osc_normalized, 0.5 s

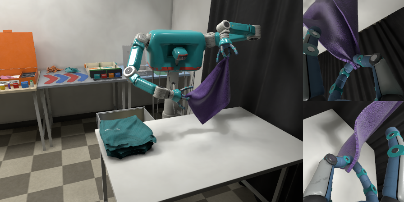R 458 -9 1071, -19 94 -28, 98 20 -1, 0, tips 0 -9 120, 76 0 122, 0 4 119, -75 0 121. L 419 240 1330, 54 -1 -84, -34 91 -23, 1, tips 0 9 121, 76 0 121, 0 -6 119, -76 0 122. Base. Camera 1773 -472 1615, -91 15 -39, 15 99 3

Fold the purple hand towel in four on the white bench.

[0.032, -0.052, 0.090, -0.367, -0.049, 0.083, 0.99, 0.000, 0.000, 0.000, 0.000, 0.000, 0.000, 0.000, 0.000, 0.000, 0.000, 0.000, 0.000, -0.045, 0.190, -0.218, -0.128, 0.174, 0.446, 1.00, 0.000, 0.000, 0.000, 0.000, 0.000, 0.000, 0.000, 0.000, 0.000, 0.000, 0.000, 0.000, 0.000, 0.000, 0.000]
